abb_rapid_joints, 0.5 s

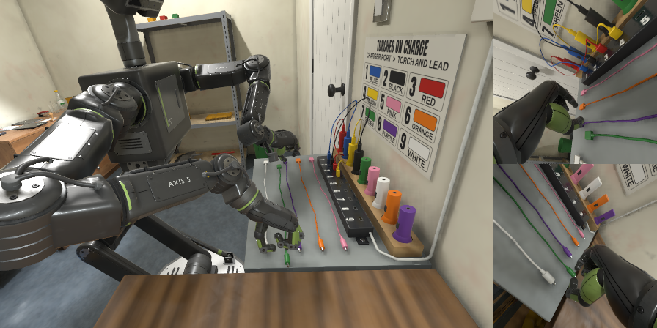R joints 51 80 -76 130 31 -62 52, 396 -338 824, 1 -26 -97, 99 16 -3, 7, tips 17 30 105, 18 62 106, 6 43 74, -10 40 65, -21 39 59. L joints 93 4 -120 104 53 -110 119, 451 87 854, 10 49 -86, -90 -33 -29, 11, tips 15 -28 124, 15 -66 125, 7 -44 74, -10 -40 66, -21 -39 59. Torso joints 382. Base. Camera 396 -733 1241, -11 89 -44, 99 7 -11
T_ROB_R: MoveAbsJ [51.5,79.8,-75.8,130.1,31.3,-62.4,51.6], vmax, fine, tool0;
T_ROB_R: g_MoveTo 7.3;
T_ROB_R: Set_thumb [17.1,30.3,105.2];
T_ROB_R: Set_index [18.1,61.8,106.2];
T_ROB_R: Set_middle [6.2,43.4,73.6];
T_ROB_R: Set_ring [-9.9,40.1,65.2];
T_ROB_R: Set_little [-21.1,39.2,58.8];
T_ROB_L: MoveAbsJ [93.0,3.8,-120.3,104.3,52.9,-110.3,119.2], vmax, fine, tool0;
T_ROB_L: g_MoveTo 11.2;
T_ROB_L: Set_thumb [15.1,-28.4,124.5];
T_ROB_L: Set_index [15.3,-65.7,125.2];
T_ROB_L: Set_middle [6.5,-43.5,73.9];
T_ROB_L: Set_ring [-9.9,-39.8,66.0];
T_ROB_L: Set_little [-21.5,-38.8,59.2];
Set_torso [382.0];
Set_base [0.0,0.0,0.0];

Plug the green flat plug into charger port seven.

T_ROB_R: MoveAbsJ [50.2,76.5,-75.7,128.3,26.4,-66.5,58.7], vmax, fine, tool0;
T_ROB_R: g_MoveTo 10.7;
T_ROB_R: Set_thumb [17.1,28.3,106.2];
T_ROB_R: Set_index [17.1,64.8,107.2];
T_ROB_R: Set_middle [6.2,43.4,74.6];
T_ROB_R: Set_ring [-9.9,40.1,65.4];
T_ROB_R: Set_little [-21.1,39.2,59.8];
T_ROB_L: MoveAbsJ [93.7,1.1,-124.6,107.1,55.0,-108.2,105.0], vmax, fine, tool0;
T_ROB_L: g_MoveTo 10.7;
T_ROB_L: Set_thumb [15.3,-28.5,124.4];
T_ROB_L: Set_index [15.2,-65.4,125.2];
T_ROB_L: Set_middle [6.3,-42.9,73.6];
T_ROB_L: Set_ring [-9.9,-39.6,65.8];
T_ROB_L: Set_little [-20.6,-38.9,58.5];
Set_base [0.0,-0.1,0.0];
